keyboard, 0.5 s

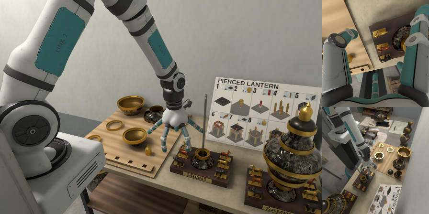R 37 535 701, 3 100 -1, -8 -1 -100, 131, tips 0 -74 147, 110 -36 132, 43 59 147, -43 59 147, -113 -37 129. Base. Camera 641, -2 48 88, 100 5 0

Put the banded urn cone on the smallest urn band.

> a36 r3 w24 k4 q7 l3 x34 thumb 0 11 0 middle -10 -13 0 ring 10 -13 0
